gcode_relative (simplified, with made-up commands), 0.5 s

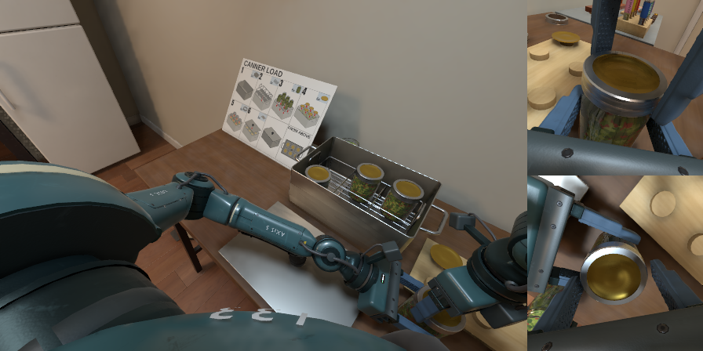R 364 -141 103, -1 1 -100, 69 -72 -1, 80. L 366 -140 57, 9 -96 -26, -100 -9 -1, 69. Base. Head 33 43. Camera 99 46 520, 61 40 -68, 55 -83 0

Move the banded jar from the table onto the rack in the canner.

T1 G91 G1 X0.7 Y-0.4 Z0.0 A0.1 B-0.4 C22.9 S73.7
T2 G91 G1 X0.0 Y0.0 Z0.0 A0.0 B0.0 C0.0 S49.8
